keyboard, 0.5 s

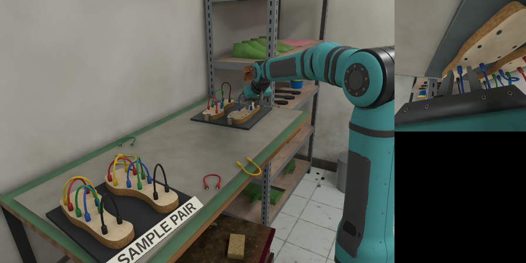R 219 428 1253, -13 81 58, -98 0 -22, 31. Camera 490, -2 39 92, 100 6 0

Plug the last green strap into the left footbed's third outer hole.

> a37 r24 s42 k5 e4 l1
